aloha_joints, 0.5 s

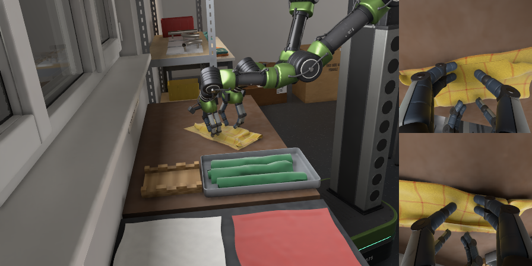R joints -29 21 90 -40 -100 -101, 578 -27 835, 9 5 -99, -52 86 0, 31, tips 0 -25 145, 12 23 146, -12 23 147. L joints -14 45 49 40 -88 108, 678 -5 833, -11 0 -99, 2 -100 0, 31, tips 0 25 145, 12 -23 146, -12 -24 146. Torso joints 568. Base. Camera 1187 1172 1370, -33 -86 -39, -92 39 -7
[-0.246, 0.786, 0.853, 0.698, -1.532, 1.881, 0.25, 0.000, 0.025, 0.145, 0.012, -0.023, 0.146, -0.012, -0.024, 0.146, -0.504, 0.363, 1.570, -0.706, -1.745, -1.766, 0.24, 0.000, -0.025, 0.145, 0.012, 0.023, 0.146, -0.012, 0.023, 0.147, 0.568, 0.000, 0.000, 0.000]

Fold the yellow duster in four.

[-0.245, 0.779, 0.832, 0.705, -1.509, 1.853, 0.25, 0.000, 0.025, 0.145, 0.012, -0.023, 0.146, -0.012, -0.023, 0.146, -0.505, 0.358, 1.543, -0.703, -1.722, -1.744, 0.25, 0.000, -0.024, 0.145, 0.012, 0.023, 0.146, -0.012, 0.023, 0.147, 0.568, 0.000, 0.000, 0.000]
